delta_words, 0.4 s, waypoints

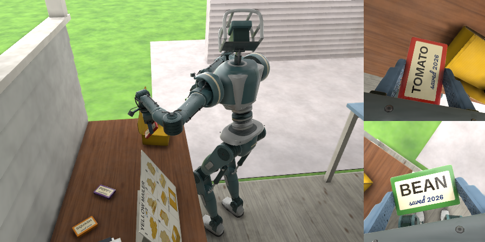R 73 906 1654, -34 91 25, 60 0 80, 93. L -177 878 1241, 13 99 1, -20 1 98, 58. Base. Camera 1839, 0 56 83, 100 0 0

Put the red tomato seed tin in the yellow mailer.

R right 0 close 10 L right 36 down 39 away 153 tipnear 2 cw 14 tipleft 23 close 10 B500500500
